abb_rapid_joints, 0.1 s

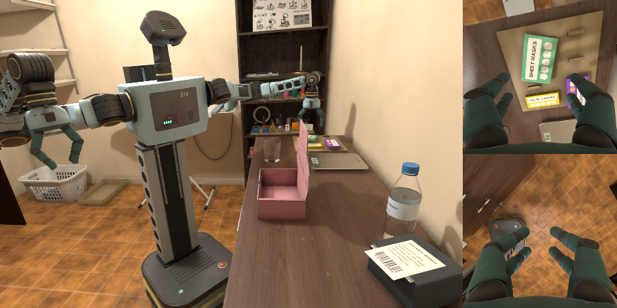R joints 114 105 -79 127 -76 114 -66, 303 -417 1053, 14 0 -99, 2 -100 0, 30, tips 18 -23 131, 19 23 131, -19 23 131, -19 -23 131. L joints 121 112 -105 83 -105 102 4, 253 676 910, -2 3 -100, 84 54 0, 91, tips 19 54 131, 19 -54 131, -19 -54 131, -19 54 131. Torso joints 631. Base. Camera 1044 -451 1270, -75 56 -36, 62 78 -7
T_ROB_R: MoveAbsJ [114.4,104.7,-78.9,126.8,-76.3,113.6,-66.5], vmax, fine, tool0;
T_ROB_R: g_MoveTo 29.9;
T_ROB_R: Set_thumb [18.2,-23.1,131.3];
T_ROB_R: Set_index [18.6,23.1,131.3];
T_ROB_R: Set_middle [-18.6,22.9,131.0];
T_ROB_R: Set_ring [-18.6,-22.6,131.2];
T_ROB_L: MoveAbsJ [120.6,111.9,-105.1,83.1,-105.0,102.0,3.8], vmax, fine, tool0;
T_ROB_L: g_MoveTo 91.5;
T_ROB_L: Set_thumb [18.6,53.9,131.1];
T_ROB_L: Set_index [18.6,-53.7,131.0];
T_ROB_L: Set_middle [-18.6,-53.7,131.0];
T_ROB_L: Set_ring [-18.6,54.1,131.0];
Set_torso [631.2];
Set_base [0.0,0.0,0.0];

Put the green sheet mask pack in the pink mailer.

T_ROB_R: g_MoveTo 30.6;
T_ROB_R: Set_thumb [18.3,-23.6,131.4];
T_ROB_R: Set_index [18.6,23.5,131.4];
T_ROB_R: Set_middle [-18.6,23.2,131.1];
T_ROB_R: Set_ring [-18.6,-22.9,131.3];
T_ROB_L: MoveAbsJ [120.5,112.7,-106.0,83.3,-104.3,100.7,1.8], vmax, fine, tool0;
T_ROB_L: g_MoveTo 91.9;
T_ROB_L: Set_thumb [18.6,54.0,131.0];
T_ROB_L: Set_index [18.6,-54.1,130.9];
T_ROB_L: Set_middle [-18.6,-54.1,131.0];
T_ROB_L: Set_ring [-18.6,54.6,130.9];
Set_base [0.1,0.1,0.0];
